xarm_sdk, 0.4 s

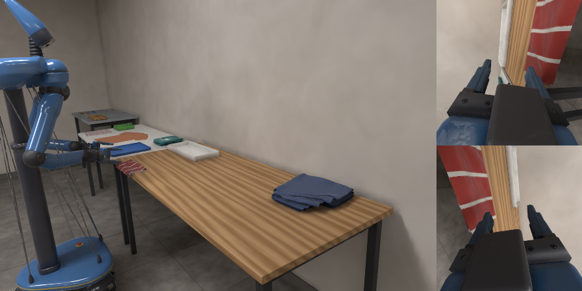R 375 -104 121, 95 23 -23, 22 5 97, 70. L 377 85 121, 94 -24 -23, -22 6 -97, 70. Base. Camera -123 -2041 628, 53 81 -24, 83 -56 -5
right.set_servo_cartesian([375.2, -104.1, 120.6, 103.2, -0.1, 103.7])
right.set_gripper_position(629)
left.set_servo_cartesian([376.6, 85.4, 121.5, -103.2, -0.1, -104.3])
left.set_gripper_position(630)
base.move(0.0, 0.0, 0.0)

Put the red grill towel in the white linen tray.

right.set_servo_cartesian([375.3, -104.1, 99.5, 103.2, -0.1, 103.6])
left.set_servo_cartesian([377.2, 85.3, 100.8, -103.2, 0.0, -104.2])
base.move(0.1, -0.1, 0.0)
